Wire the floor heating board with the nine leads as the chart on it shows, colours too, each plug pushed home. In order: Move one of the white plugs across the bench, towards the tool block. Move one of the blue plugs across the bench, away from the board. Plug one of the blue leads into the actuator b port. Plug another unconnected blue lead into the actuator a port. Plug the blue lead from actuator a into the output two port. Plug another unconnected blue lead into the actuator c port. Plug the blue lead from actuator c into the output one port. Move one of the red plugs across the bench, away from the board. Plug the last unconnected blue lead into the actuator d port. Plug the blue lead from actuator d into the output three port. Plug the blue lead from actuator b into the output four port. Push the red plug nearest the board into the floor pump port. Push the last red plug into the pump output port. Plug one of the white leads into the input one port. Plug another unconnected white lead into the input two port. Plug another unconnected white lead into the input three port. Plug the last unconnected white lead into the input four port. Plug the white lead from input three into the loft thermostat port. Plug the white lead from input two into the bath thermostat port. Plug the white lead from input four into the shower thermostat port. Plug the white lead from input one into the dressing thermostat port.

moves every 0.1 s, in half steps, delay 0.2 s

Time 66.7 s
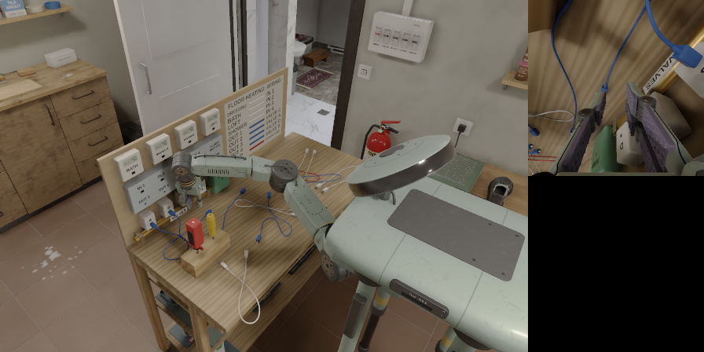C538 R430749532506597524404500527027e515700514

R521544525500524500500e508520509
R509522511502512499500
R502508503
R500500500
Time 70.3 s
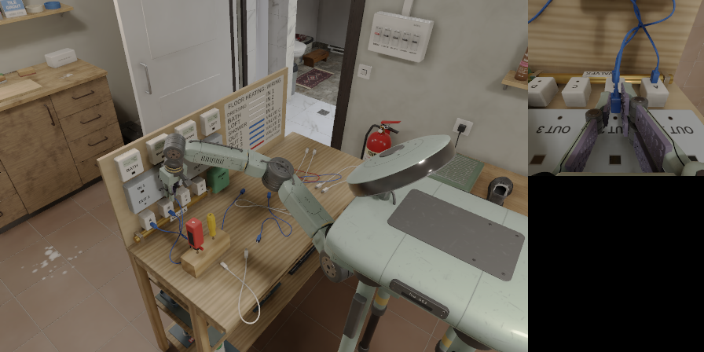C538 R411724518480597516436500423013e509694508

R492502507500496500500
R491500508
R492500507
R492500507
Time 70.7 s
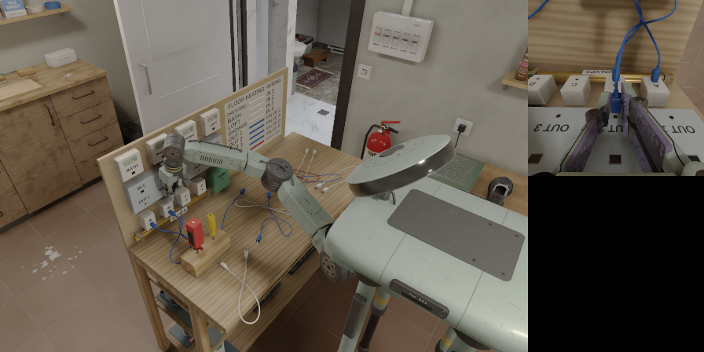C538 R410724519480597516438500422013e508694507

R492500507
R491500505
R491500508
R492502510
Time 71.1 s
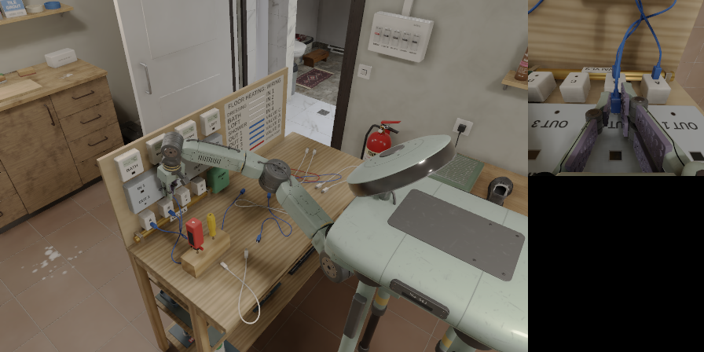C538 R409724520480597516438500422013e507694506

R490502511
R491502512
R489502513
R490502515
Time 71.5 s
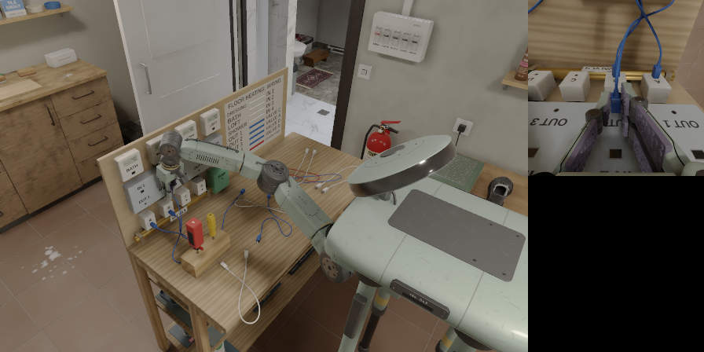C538 R408724521481597515438500422013e505695504

R494502510
R494502506
R497502502
R498502501
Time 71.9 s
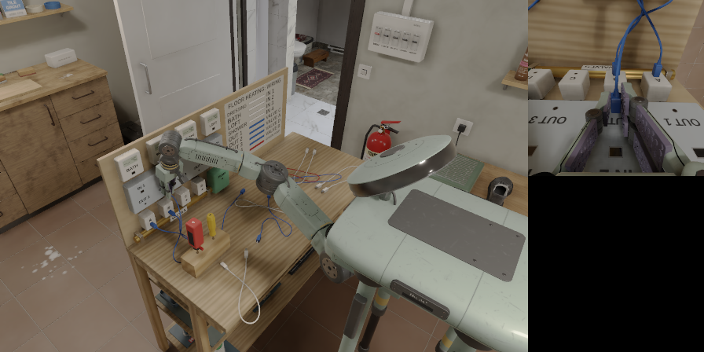C538 R407724521480597515438500422013e504695504

R500502500
hold
hold
R498500501
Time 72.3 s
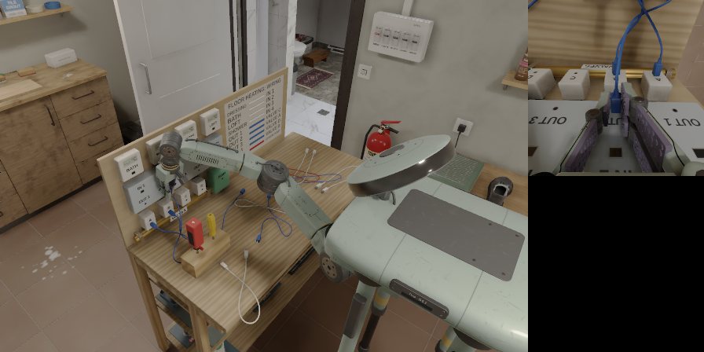C538 R407724521479597516438500422013e505695505

R498500501500500500514
hold
hold
hold
hold
